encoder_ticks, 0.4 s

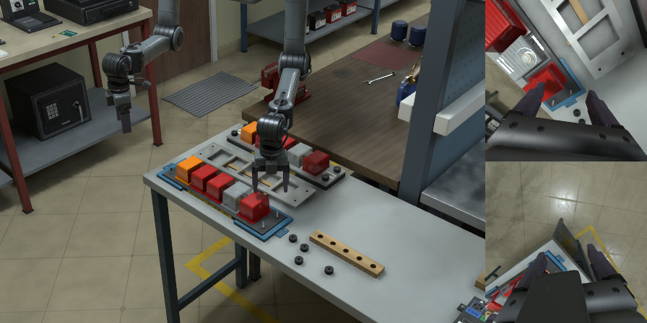R joints 2 2 -14 101 8 -102 43, 432 -175 181, 0 -1 -100, -60 -80 0, 80. L joints -2 0 21 93 -11 -91 23, 401 368 106, 0 1 -100, -54 84 1, 80. Torso joints 698. Base. Camera 1625 1054 1154, -70 -45 -56, -53 85 -1
2069,2068,1893,3197,2136,883,2535,80,2028,2042,2281,3102,1924,1015,2312,80,698,0,0,2048

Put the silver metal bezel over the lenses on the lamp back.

1954,2077,1829,3246,1984,947,2312,80,2016,2031,2419,3110,1600,1027,2005,80,698,0,0,2048
